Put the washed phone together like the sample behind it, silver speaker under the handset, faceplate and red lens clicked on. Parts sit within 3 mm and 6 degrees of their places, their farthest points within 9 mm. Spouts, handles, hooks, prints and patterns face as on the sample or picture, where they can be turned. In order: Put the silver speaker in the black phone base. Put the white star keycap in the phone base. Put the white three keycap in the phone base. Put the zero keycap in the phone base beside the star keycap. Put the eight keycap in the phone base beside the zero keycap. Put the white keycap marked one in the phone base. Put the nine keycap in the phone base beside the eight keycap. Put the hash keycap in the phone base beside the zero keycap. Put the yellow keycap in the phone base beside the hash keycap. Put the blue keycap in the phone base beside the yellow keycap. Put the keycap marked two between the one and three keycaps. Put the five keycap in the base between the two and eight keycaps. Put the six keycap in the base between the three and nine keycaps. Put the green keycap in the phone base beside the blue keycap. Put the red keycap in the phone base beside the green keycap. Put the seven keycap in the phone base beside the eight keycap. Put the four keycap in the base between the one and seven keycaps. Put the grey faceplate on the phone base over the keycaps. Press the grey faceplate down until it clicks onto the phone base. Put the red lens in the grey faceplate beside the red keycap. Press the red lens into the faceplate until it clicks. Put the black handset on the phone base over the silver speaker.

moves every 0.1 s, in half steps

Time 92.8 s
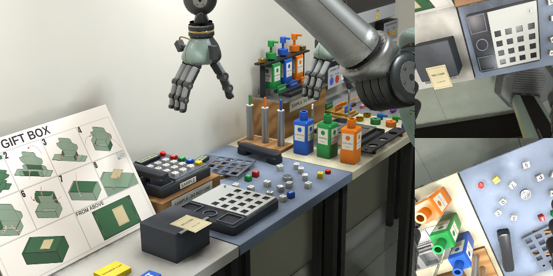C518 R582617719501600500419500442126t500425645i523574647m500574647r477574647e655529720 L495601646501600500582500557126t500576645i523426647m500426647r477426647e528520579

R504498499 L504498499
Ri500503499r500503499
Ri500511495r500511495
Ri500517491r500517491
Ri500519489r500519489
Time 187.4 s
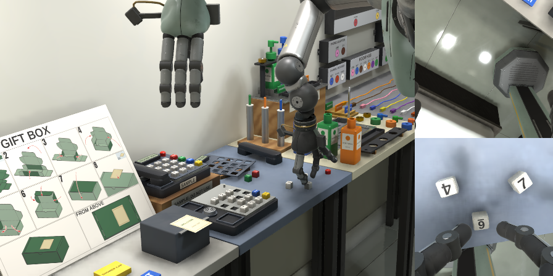C518 R564674695509599510564487576024t500478645i523603629m500521646r477601631e576558744 L490564527501600500517500599126t500576645i523426647m500426647r477426647e561482502

R500516502t500501500m500499500r500502498
R500510500500500500500t500504500m500495500
R502506500
Rt500504500m500495500
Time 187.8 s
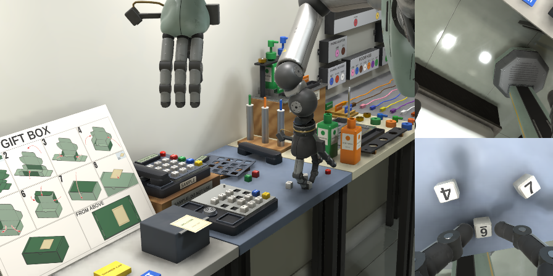C518 R564676695509599511563486576019t500481645i523603629m500517647r477600632e575559744 L490564527501600500517500599126t500576645i523426647m500426647r477426647e561482502

Rt500504500m500495500
Rt500504500m500495500
R502496500t500501500i500499501m500497499
R500482498500506500500t500501499i500496504m500496498r500500499
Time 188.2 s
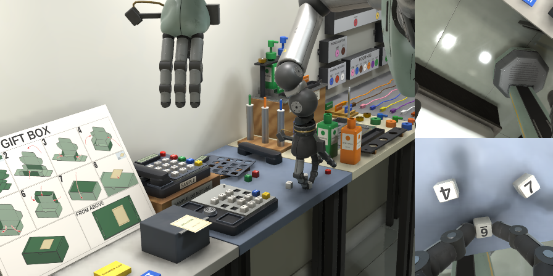C518 R564676695509599511564486576015t500483645i523603629m500515647r477600632e575559744 L490564527501600500517500599126t500576645i523426647m500426647r477426647e561482502

R492466494500516500500t500503499i500494505m500494498r500499501
R476458485500544500500t500504499i500495504r500499501
R461460476500572500500m500495499
R454470472500584500500i500497503r500499500
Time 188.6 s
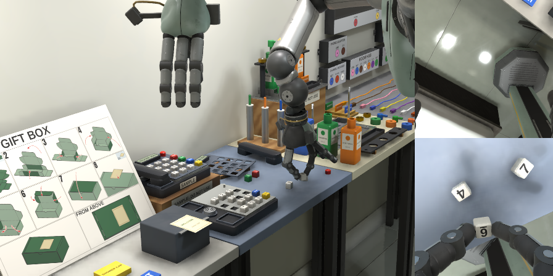C518 R558668691512599506588486546014t500483645i523597634m500515647r477598633e574556743 L490564527501600500517500599126t500576645i523426647m500426647r477426647e561482502

R450478471500588500500
R452484472500588500500i500496503
R455488474500588500500i500499500r500497502
R456490471498586500500e486500491
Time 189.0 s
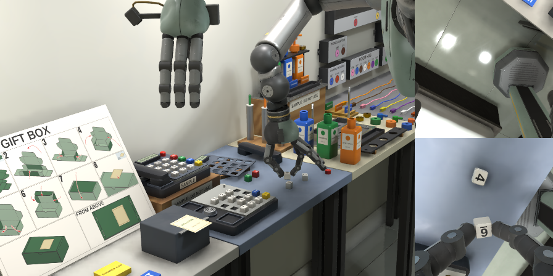C518 R548665686514599499598486490014t500483645i523593637m500515647r477596634e571557741 L490564527501600500517500599126t500576645i523426647m500426647r477426647e561482502

R454492472498586500500i500499500
R452492472500588500500
R456494471500588500500
R456494471500588500500
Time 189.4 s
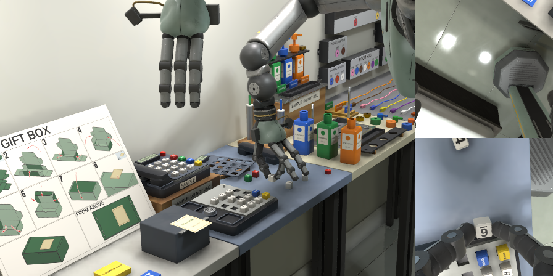C518 R536663678509599490565486425014t500483645i523593636m500515647r477593636e568559739 L490564527501600500517500599126t500576645i523426647m500426647r477426647e561482502

R455494474498588500500
R457496473499586502500
R456498471500586502500e482510484
R456500469500588500500
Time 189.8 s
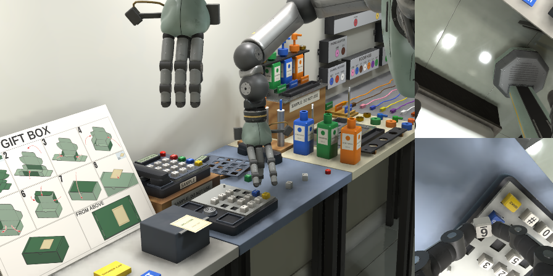C518 R526663672501599486506486401014t500483645i523593636m500515647r477593636e566562737 L490564527501600500517500599126t500576645i523426647m500426647r477426647e561482502

R452500470500588500500
R457502473500584500500
R461504474500578500500
R475506481498556500500
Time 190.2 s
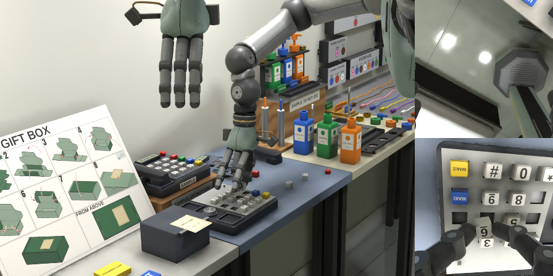C518 R516664666493599488449486415014t500483645i523593636m500515647r477593636e561566732 L490564527501600500517500599126t500576645i523426647m500426647r477426647e561482502

R485506489500534502500
R495502497500516502500
hold
R502500501
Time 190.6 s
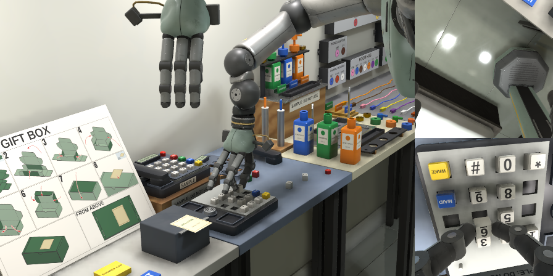C518 R515665665491599489440486421014t500483645i523593636m500515647r477593636e560568730 L490564527501600500517500599126t500576645i523426647m500426647r477426647e561482502

hold
hold
R502508501
R500516502498500499500
R500518502
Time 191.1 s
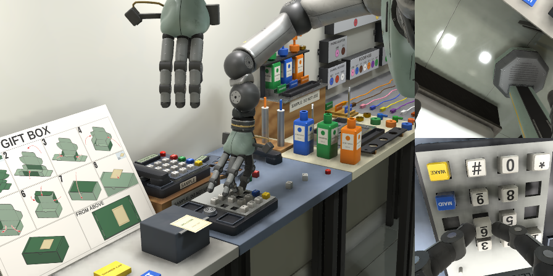C518 R515667665492599488440486421014t500483645i523593636m500515647r477593636e560569730 L490564527501600500517500599126t500576645i523426647m500426647r477426647e561482502

R500512500
R502510500
R504506499
hold
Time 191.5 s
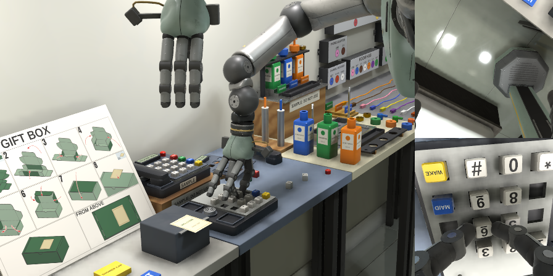C518 R515669665492599488440486421013t500483645i523593636m500514647r477593636e561570729 L490564527501600500517500599126t500576645i523426647m500426647r477426647e561482502

R502500501
hold
hold
Rt500502499m500496498
Rt500501500m500499500
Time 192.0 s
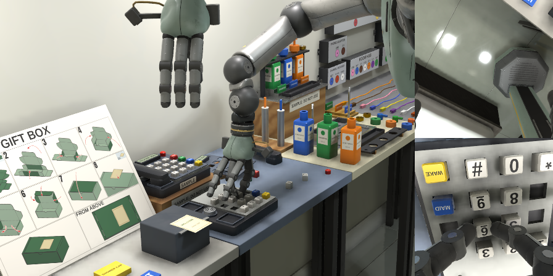C518 R515669665492599488440486421013t500483645i523593636m500514647r477593636e561570729 L490564527501600500517500599126t500576645i523426647m500426647r477426647e561482502

Rt500499500m500501500
hold
R502500501t500498500m500501500
R502496501m500501500
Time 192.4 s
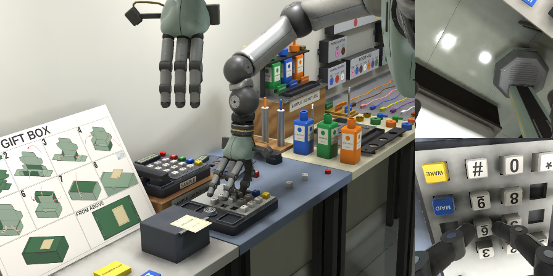C518 R515669665492599488440486421015t500483645i523593636m500516647r477593636e561570730 L490564527501600500517500599126t500576645i523426647m500426647r477426647e561482502

R503478503500502500500t500496500m500503500e497484505
R505458511500510502500t500498500i500501500m500502500r500501500
R511448538499536502500t500496500i500505497m500504500r500505497
R516446566499564502500t500498500i500507495r500506495
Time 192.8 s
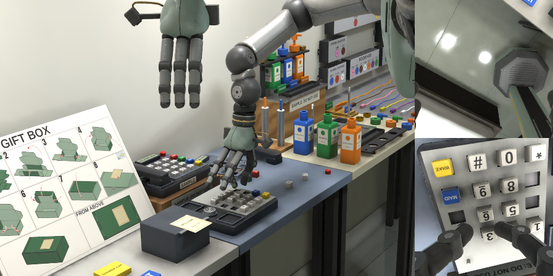C518 R516662669490599489431485429021t500480645i523595636m500518647r477596635e564566734 L490564527501600500517499599126t500576645i523426647m500426647r477426647e561482502

R521460586499580502500i500507495r500506495
R521480588497584503500i500505496e560484543
R519494590499588502500i500503497e556488536
R519502588501588504500r500503497e550496527
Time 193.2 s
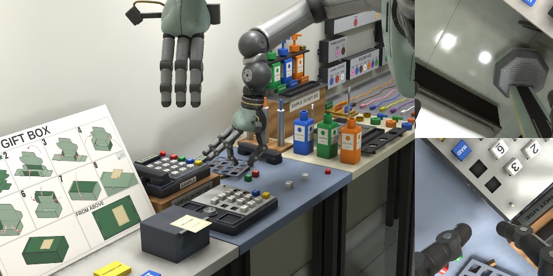C518 R519656688483598496403482483024t500478645i523601630m500520647r477601631e577562744 L490564527501600500517500599126t500576645i523426647m500426647r477426647e561482502

R519514588501586504500i500502498e544498522
R519524586501584504500i500503498e534502514
R517542580501578504500i500503498r500503497
R513556565500564502500i500503498
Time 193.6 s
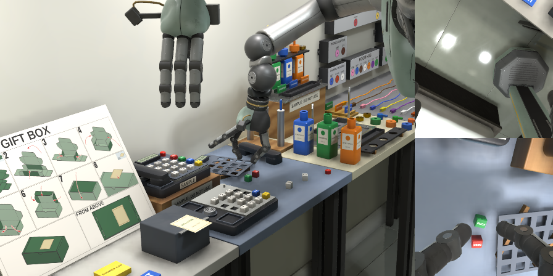C518 R523662707482598508412480543024t500478645i523602630m500520647r477599632e586563748 L490564527501600500517500599126t500576645i523426647m500426647r477426647e561482502

R510552541502540501500
R504536516502516501500
R502520501
R501506498500500500500
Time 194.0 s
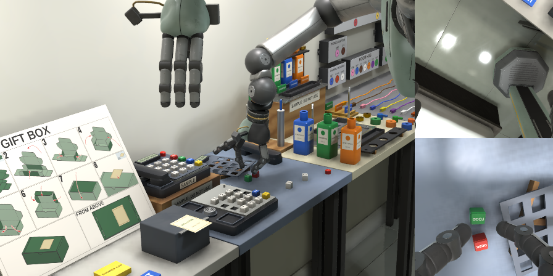C518 R524671713483598513422479559024t500478645i523602629m500520647r477600632e586567747 L490564527501600500517500599126t500576645i523426647m500426647r477426647e561482502

hold
hold
R503510497500498500500
R503522497
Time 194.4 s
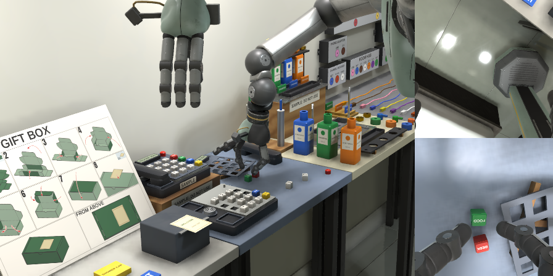C518 R524672712483598512422479559024t500478645i523603629m500520647r477600632e586567747 L490564527501600500517500599126t500576645i523426647m500426647r477426647e561482502

R501524498500498500500
R500516500t500502500m500497499r500503497
R502510500t500505500m500494499
R502506500
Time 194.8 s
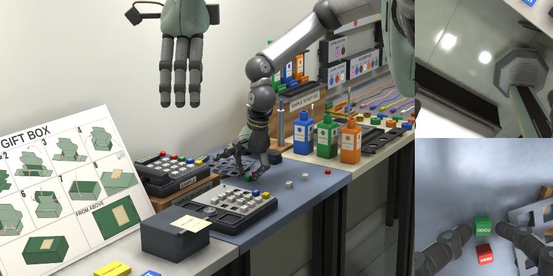C518 R524676712483598512421479558021t500480645i523603629m500518647r477600632e586569746 L490564527501600500517500599126t500576645i523426647m500426647r477426647e561482502

Rt500505500m500495500r500503497
Rt500505500m500499500
R502498500t500502499i500498502m500496499r500502498
R502494500i500496504r500501499
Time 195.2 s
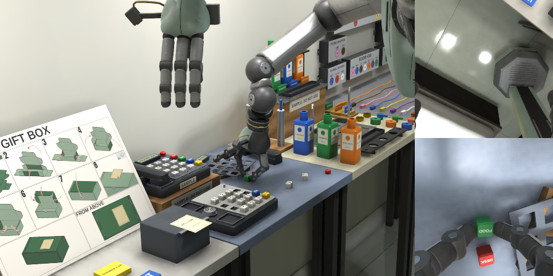C518 R524677712483598512421479558015t500483645i523603629m500516647r477599632e586569746 L490564527501600500517500599126t500576645i523426647m500426647r477426647e561482502

R501478498500498500500t500503499i500495505m500493498r500499500
R501458494500492500500i500495504m500494498
R500438473500466500500i500498502e500470510
R499430451500438500500e498468509
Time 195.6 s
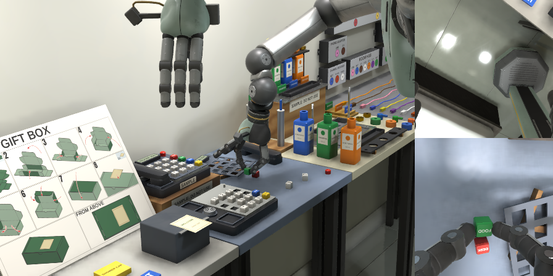C518 R523669710482598510415479549015t500483645i523597634m500515647r477594636e586566747 L490564527501600500517500599126t500576645i523426647m500426647r477426647e561482502

R497444435500420500500i500498501r500503498e493476504
R496468431500412500500i500499501
R493482428500408500500
R493492430500410500500i500498502
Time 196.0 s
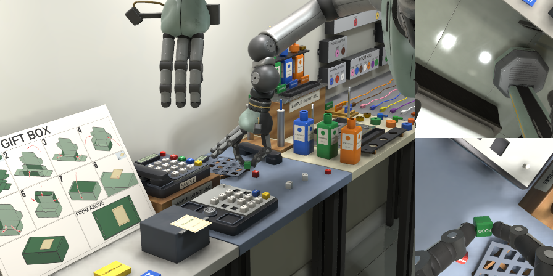C518 R522660695479598497403479488014t500483645i523597634m500515647r477596635e584563747 L490564527501600500517500599126t500576645i523426647m500426647r477426647e561482502

R493496428500408500500i500499500
R493500430500410500500e456502478
R494508433500414500500e450504473
R494514440500420500500e449508469
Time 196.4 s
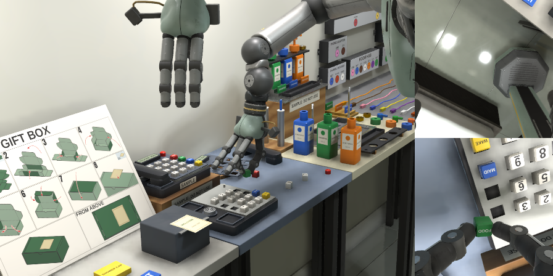C518 R521660681485598486427479435014t500483645i523593637m500515647r477596635e575563743 L490564527501600500517500599126t500576645i523426647m500426647r477426647e561482502

R496518456500444500500e463510476
R498520476500468500500e477510483
R504514491500486500500e490506492
hold
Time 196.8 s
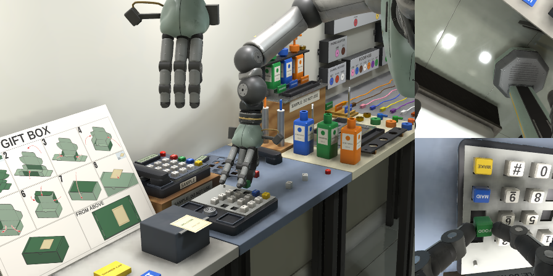C518 R520665672491598482456479413014t500483645i523592638m500515647r477596635e570565739 L490564527501600500517500599126t500576645i523426647m500426647r477426647e561482502

hold
hold
R500506502498506500500
R501514504498510500500
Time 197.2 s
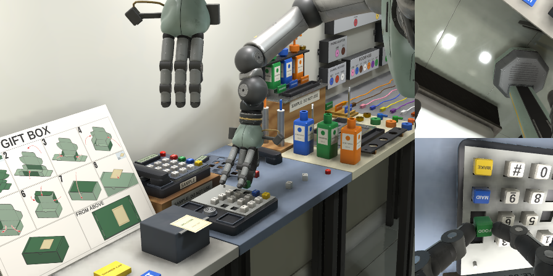C518 R520665672490598481454479414014t500483645i523592638m500515647r477596635e570566739 L490564527501600500517500599126t500576645i523426647m500426647r477426647e561482502

R501516504
R500512502499502502500
R502510500
R504506499500500500500
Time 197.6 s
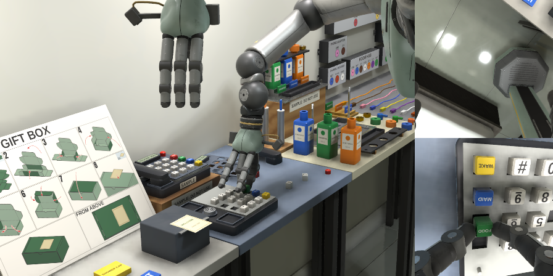C518 R520668673489597481452478415014t500483645i523592638m500515647r477596635e571567739 L490564527501600500517500599126t500576645i523426647m500426647r477426647e561482502

R502502500
hold
hold
Rt500503499i500504497m500496499
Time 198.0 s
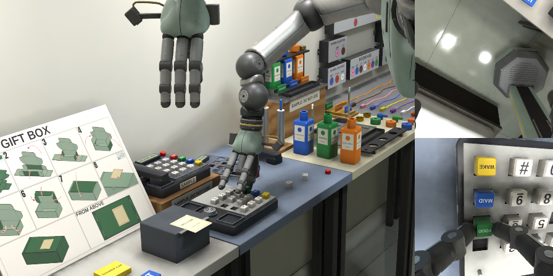C518 R520669673489598481452478415014t500483645i523592638m500515647r477596635e571568739 L490564527501600500517500599126t500576645i523426647m500426647r477426647e561482502

R502498501t500501500i500502499m500499500
Rt500499500i500501500m500501500
hold
Rt500499500i500499501m500501500
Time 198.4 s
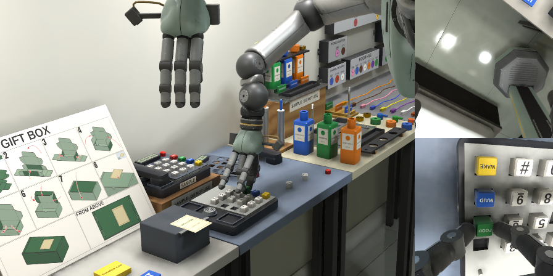C518 R520669673489598481452478415017t500482645i523592638m500517647r477596635e571567739 L490564527501600500517500599126t500576645i523426647m500426647r477426647e561482502

R502496501t500498500
R504484507t500496500m500503500
R507474519
R515474552502504500500i500506496r500503498
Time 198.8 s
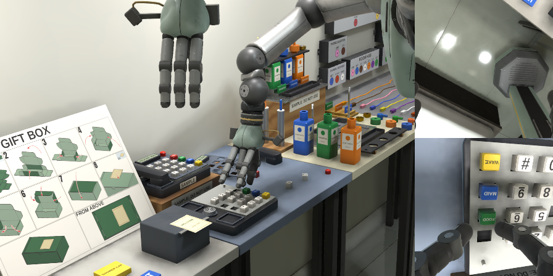C518 R520666675489598481452478415021t500479645i523591638m500519647r477596635e573566740 L490564527501600500517500599126t500576645i523426647m500426647r477426647e561482502

R521482586503506497500t500499500i500507494r500504496
R522492602505506497500i500509493r500505496
R523502605505506497500i500507494r500504496
R523510604503506497500i500507494r500503497e547480524
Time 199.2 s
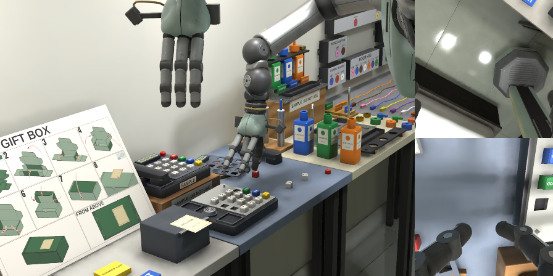C518 R525665698491598485447482417023t500478645i523598633m500520647r477601630e584561748 L490564527501600500517500599126t500576645i523426647m500426647r477426647e561482502

R522516602503506497500i500504496
R520520592506506499500i500504496
R520524584506506499500
R514520560i500502498
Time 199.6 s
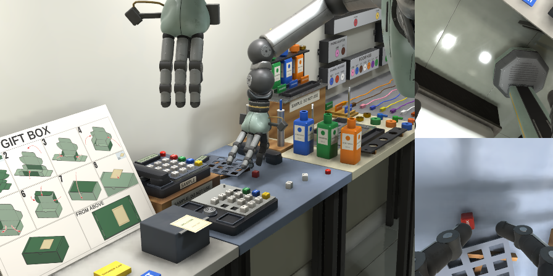C518 R529669718491599488444485419023t500478645i523598633m500520647r477602629e593559751 L490564527501600500517500599126t500576645i523426647m500426647r477426647e561482502

R508518535502502500500
R505510513
Ri500502498
hold
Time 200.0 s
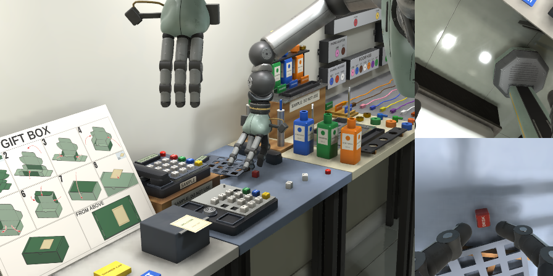C518 R530671721492599488443486419023t500478645i523596634m500520647r477602629e594559751 L490564527501600500517500599126t500576645i523426647m500426647r477426647e561482502

hold
Ri500504497
hold
R500506500
R500518498500496500500i500504496
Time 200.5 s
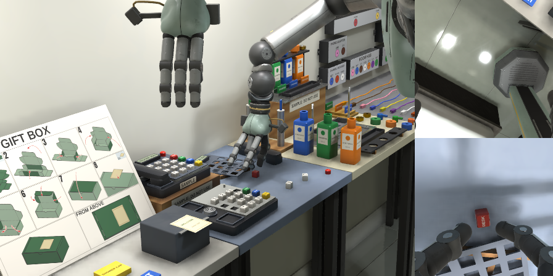C518 R530672721492599489443486419023t500478645i523599633m500520647r477602629e594560751 L490564527501600500517500599126t500576645i523426647m500426647r477426647e561482502

R499524496i500504496
R500520498
R502512500t500505499m500495499
R502506500t500506499m500494499
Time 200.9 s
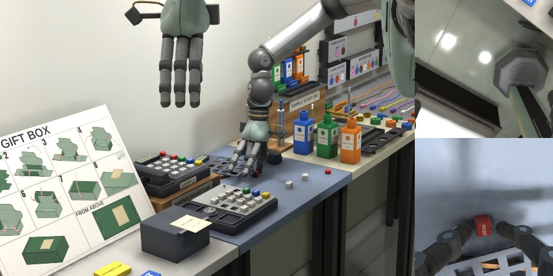C518 R529676720492599488444486418022t500479645i523598633m500519647r477602629e592562750 L490564527501600500517500599126t500576645i523426647m500426647r477426647e561482502

Rt500506500m500494500
R501500498t500505500m500495500
Rt500502500m500498500
Rt500502499i500503497m500496498r500498502
